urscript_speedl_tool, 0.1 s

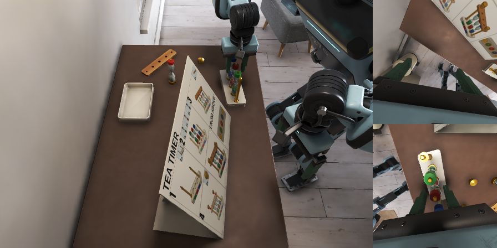R 165 702 761, 0 100 1, -100 0 -9, 42. L 250 602 355, 0 100 0, -33 0 94, 110. Base. Camera 809, -1 80 59, 100 1 0

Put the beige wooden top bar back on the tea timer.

speedl(in_tool([-0.001, -0.001, -0.083, 0.00, 0.00, 0.00]), a=5) # right
rq_move(158) # right
speedl(in_tool([0.000, 0.000, 0.000, 0.00, 0.00, 0.00]), a=5) # left
rq_move(0) # left
set_base([0.000, 0.000, 0.00])
